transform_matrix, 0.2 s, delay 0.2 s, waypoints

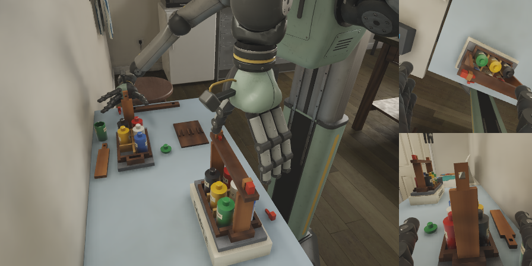R 469 -415 130, 30 95 1, 95 -30 0, 126, tips 0 -72 146, 23 100 131, 0 73 147, -23 97 133. L 455 263 365, 0 1 -100, 9 -100 0, 126, tips 0 76 145, 23 -74 147, 0 -74 147, -23 -74 147. Base. Camera 717 552 657, -42 -71 -57, -86 51 0
right matrix: -0.005 0.953 0.301 0.469 -0.006 -0.301 0.953 -0.415 1.000 0.003 0.007 0.130; gripper: 0.126; thumb: 0.000 -0.072 0.146; index: 0.023 0.100 0.131; middle: 0.000 0.073 0.147; ring: -0.023 0.097 0.133
left matrix: 0.996 0.086 0.004 0.455 0.086 -0.996 0.005 0.263 0.005 -0.005 -1.000 0.365; gripper: 0.126; thumb: 0.000 0.076 0.145; index: 0.023 -0.074 0.147; middle: 0.000 -0.074 0.147; ring: -0.023 -0.074 0.147
base: 0.000 0.000 0.000

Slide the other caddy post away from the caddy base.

right matrix: -0.059 0.951 0.303 0.471 0.096 -0.297 0.950 -0.411 0.994 0.085 -0.074 0.154; gripper: 0.119; thumb: 0.000 -0.071 0.145; index: 0.023 0.102 0.129; middle: 0.000 0.065 0.146; ring: -0.023 0.102 0.129
left matrix: 0.997 0.080 0.005 0.455 0.080 -0.997 0.005 0.263 0.005 -0.005 -1.000 0.365
base: 0.000 -0.001 0.000
